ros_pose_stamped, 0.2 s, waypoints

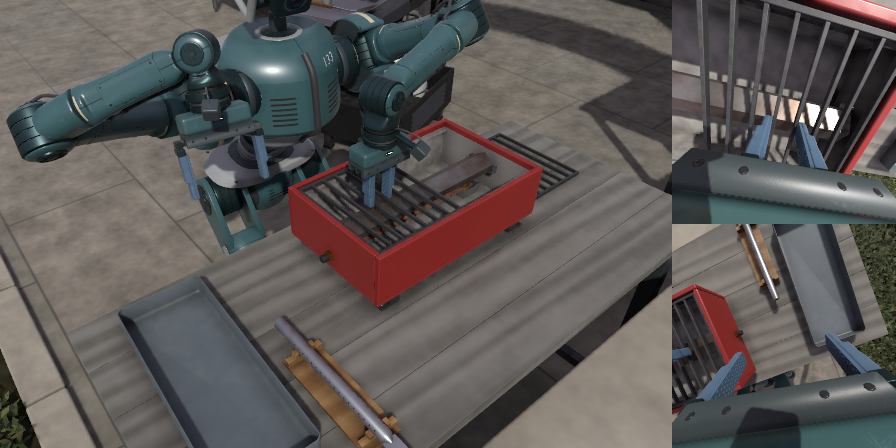R 337 -309 261, 30 -5 -95, -18 -98 -1, 110. L 407 -42 147, -1 0 -100, 0 -100 0, 33. Base. Camera 1074 -653 799, -62 47 -62, 62 79 -2
right_pose: {position: {x: 0.3369, y: -0.3093, z: 0.2608}, orientation: {x: 0.984, y: -0.088, z: 0.156, w: 0.010}}
right_gripper: {position: 0.1100}
left_pose: {position: {x: 0.4070, y: -0.0419, z: 0.1469}, orientation: {x: 1.000, y: -0.001, z: -0.004, w: 0.000}}
left_gripper: {position: 0.0334}
base: {forward: 0.0000, left: 0.0000, turn_left: 0.000}

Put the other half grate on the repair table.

right_pose: {position: {x: 0.3368, y: -0.3093, z: 0.2609}, orientation: {x: 0.984, y: -0.088, z: 0.156, w: 0.010}}
left_pose: {position: {x: 0.4076, y: -0.0389, z: 0.1729}, orientation: {x: 1.000, y: -0.001, z: -0.003, w: 0.001}}
left_gripper: {position: 0.0012}
base: {forward: -0.0001, left: -0.0001, turn_left: 0.000}
